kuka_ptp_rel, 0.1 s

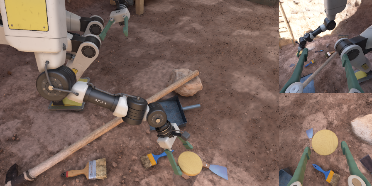R joints 43 25 1 77 -4 -43 -136, 633 -583 181, 49 -32 -81, -54 -84 0, 114. L joints 86 38 -88 124 -23 -1 -162, 343 -75 480, -23 -93 -29, -90 32 -31, 124. Torso joints 18. Camera 430 -932 922, 4 71 -70, 100 -5 0

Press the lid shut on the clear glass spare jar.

R: PTP_REL {A1 0.26, A2 -0.37, A3 -0.59, A4 -1.22, A5 2.87, A6 3.03, A7 -1.50}
L: PTP_REL {A1 0.02, A2 0.00, A3 0.01, A4 0.07, A5 -0.02, A6 -0.05, A7 0.06}
